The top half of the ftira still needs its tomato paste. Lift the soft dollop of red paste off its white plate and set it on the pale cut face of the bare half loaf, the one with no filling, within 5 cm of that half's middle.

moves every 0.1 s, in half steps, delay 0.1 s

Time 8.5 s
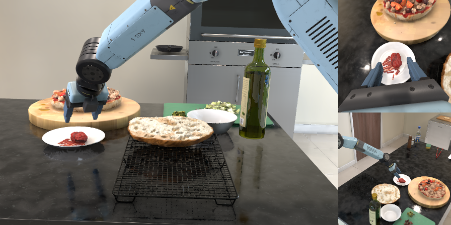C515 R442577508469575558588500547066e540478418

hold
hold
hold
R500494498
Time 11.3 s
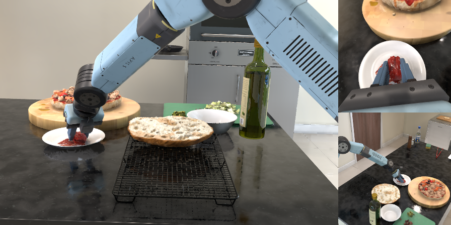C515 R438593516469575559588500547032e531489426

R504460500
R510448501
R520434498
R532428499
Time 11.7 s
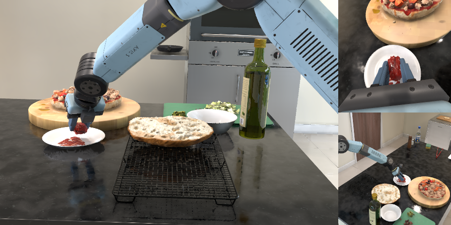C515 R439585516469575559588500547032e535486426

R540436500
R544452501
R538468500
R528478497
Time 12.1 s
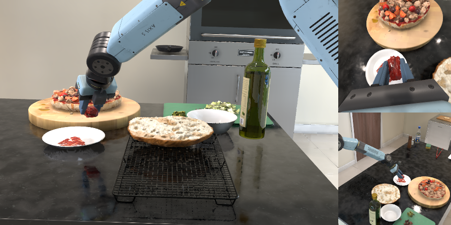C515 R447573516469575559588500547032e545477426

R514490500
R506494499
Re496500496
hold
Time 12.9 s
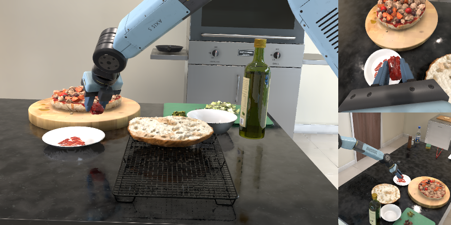C515 R450572516469575559588500547031e548474424

R560480500498508500500
R578480500498510500497
R595482498498512500496
R604486501496512500509e551464475
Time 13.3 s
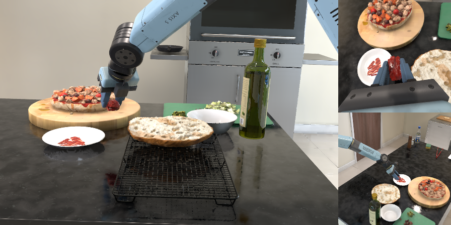C515 R464568517473576559591500542031e554469422

R607494499496512498500
R607500499496514498497
R600510501496514498509
R589518499498510498500
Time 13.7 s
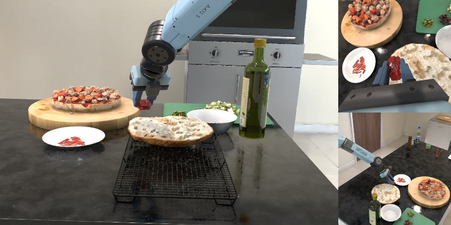C515 R487568517479577560594501533031e565462417

R570526500498508500497
R555530498
R538532500
R522530498500502498500
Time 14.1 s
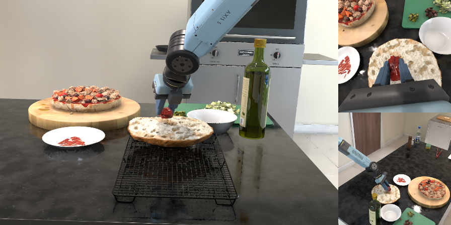C515 R501574517481578560596501529027e569460415

R510522499
R504512498
hold
hold
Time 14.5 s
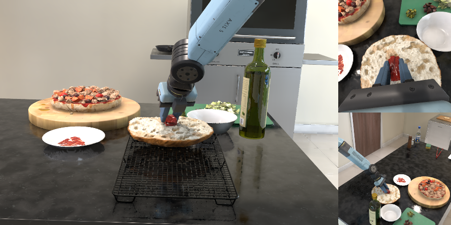C515 R503579517482578560596500528026e567461415

hold
R500496500500500500519
R500494500500500500540
R500486498500500500540
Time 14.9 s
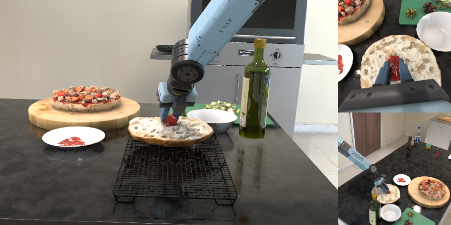C515 R503578517482578560596500528030e567461415

R501476494500500500540
R503462488502498500540
R504450480504498500540
R507436473506500503532
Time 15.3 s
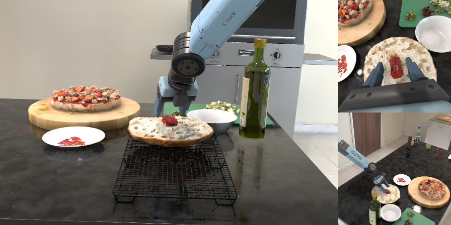C515 R503573515482578560596500529066e570459414

R510428467508500503500e545474453
R512432465508500503500
R510442465506500501500
R509456475506500501500
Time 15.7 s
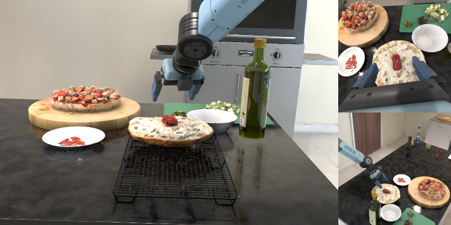C515 R505559509480574564596500529094e579454405

R506470481
R503484490502500500500
hold
hold
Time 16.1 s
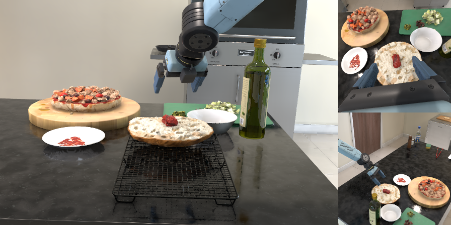C515 R506554505480573566596500529094e586452402

hold
hold
R500498498
hold
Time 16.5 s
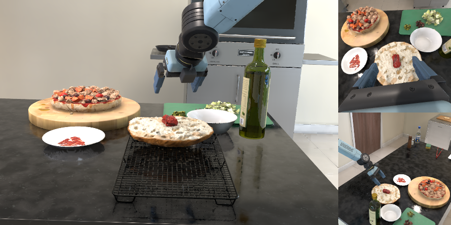C515 R506554505480573566596500529094e586452402

hold
hold
hold
hold
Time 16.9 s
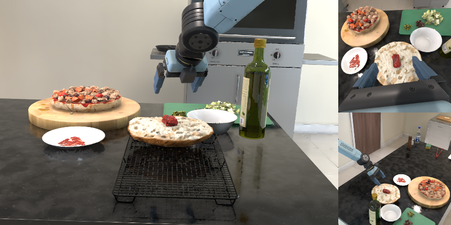C515 R506554505480573566596500529094e586452402

hold
hold
hold
hold
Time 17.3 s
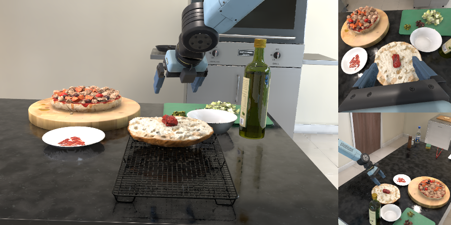C515 R506554505480573566596500529094e586452402

done
